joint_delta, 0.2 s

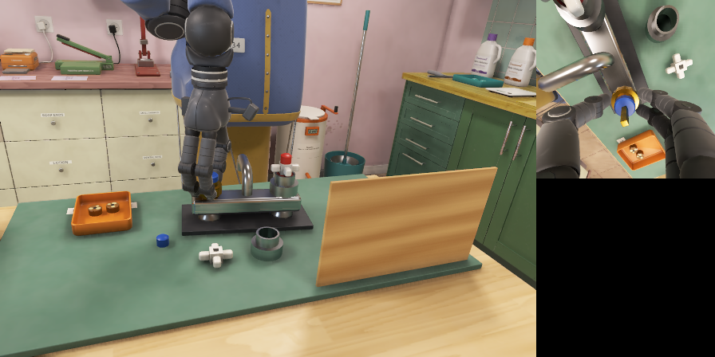R joints 128 32 -132 115 -59 20 -164, 702 -191 98, 0 0 -100, 87 -49 0, 42, tips 0 -36 177, 15 29 178, -15 29 178. Torso joints 622. Base. Camera 1365 -271 410, -88 26 -41, 25 97 6

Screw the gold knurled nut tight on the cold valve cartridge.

R492506512500489497601483t500512498i500494498m500494498 B500500500
